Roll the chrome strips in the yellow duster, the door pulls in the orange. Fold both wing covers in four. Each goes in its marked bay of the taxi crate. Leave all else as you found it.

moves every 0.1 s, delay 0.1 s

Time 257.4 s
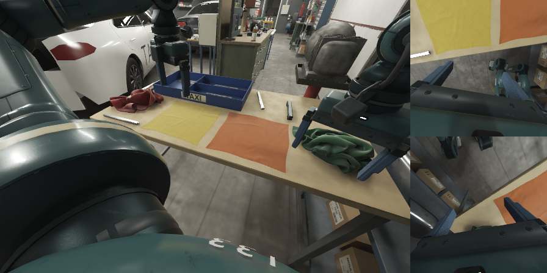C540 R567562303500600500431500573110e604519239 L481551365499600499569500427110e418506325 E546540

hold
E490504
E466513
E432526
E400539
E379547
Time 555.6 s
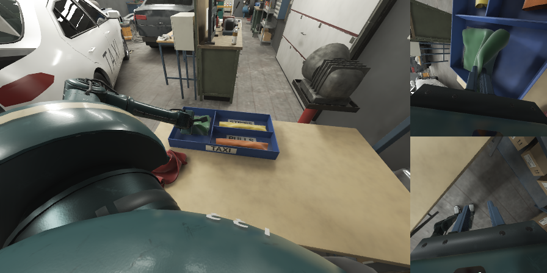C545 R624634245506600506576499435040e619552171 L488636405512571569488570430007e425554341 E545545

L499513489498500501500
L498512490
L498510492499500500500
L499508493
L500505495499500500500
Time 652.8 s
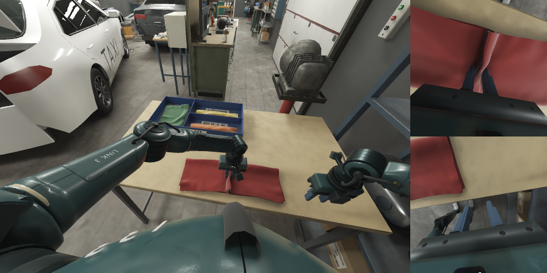C545 R596629303501600506599499486036e636551241 L533659340500600500401500515017e470570316 E510545

L499505499500500500493
hold
hold
L499504499
L499504499500500501495
hold
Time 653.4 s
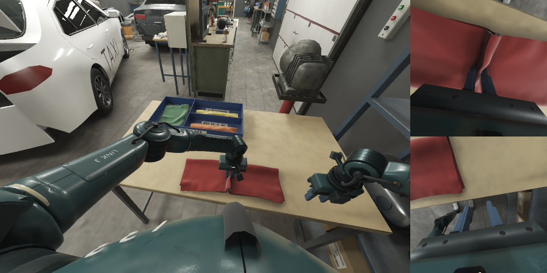C545 R596629303501600506599499486036e636551241 L533659340500600500401500515011e470570316 E510545

hold
hold
L499504499499500500495
hold
L498505499499500500495
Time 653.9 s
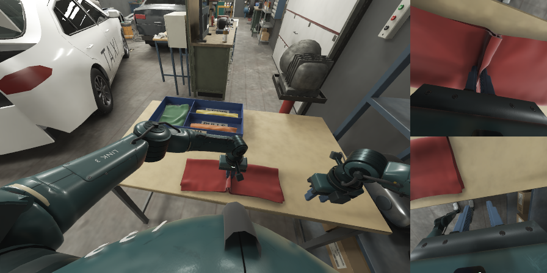C545 R596629303501600506599499486036e636551241 L533659340500600500401500515009e470570316 E510545

L498504499500500501495
hold
L499505499
hold
hold
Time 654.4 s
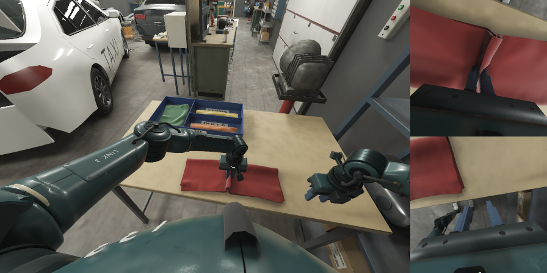C545 R596629303501600506599499486036e636551241 L533659340500600501401500515009e470570316 E510545

hold
L498504499
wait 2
L499498500
L499494499
L499488499
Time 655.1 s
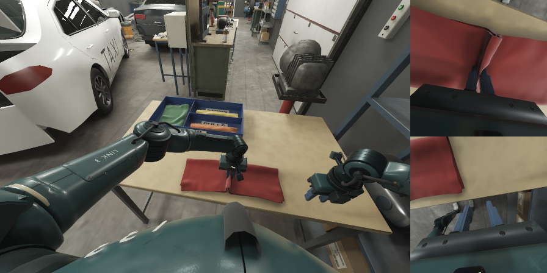C545 R596629303501600506599499486036e636551240 L533658340500600501401499515008e470569317 E510545

L500481500
L500475501
L500472500
L500470500499499500500
L500470500
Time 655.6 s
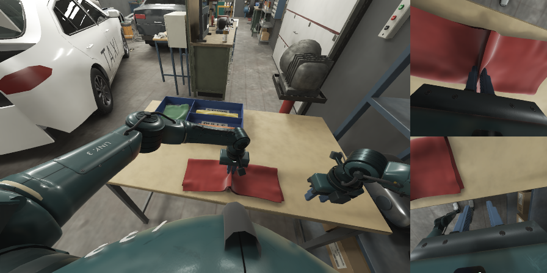C545 R596629303501600506599499486036e636551240 L533648339500600500401499515008e467563320 E510545

L500470500e494481506
L500471500e494480505
L500470500
L500470500
L500470500
